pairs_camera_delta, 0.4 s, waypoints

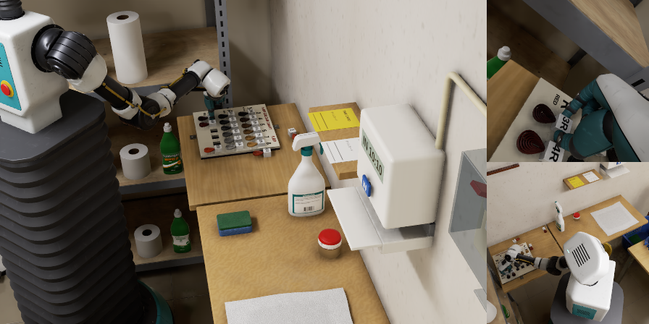R -114 -167 2378, 1 78 63, -15 -62 77, 9, tips 15 29 124, 16 61 126, 6 45 63, -10 43 56, -22 42 50. Base. Camera 2092, -5 -81 -58

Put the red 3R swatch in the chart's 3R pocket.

position x=+0 y=+1 z=-2 grip=+13 thumb thumb_x=+0 thumb_y=-9 thumb_z=+0 index index_x=+0 index_y=+10 index_z=-1 middle middle_x=+0 middle_y=+0 middle_z=+3 ring ring_x=+0 ring_y=-2 ring_z=+3 little little_x=+1 little_y=-1 little_z=+3 | base forward=+0 left=+0 turn_left=+0.0
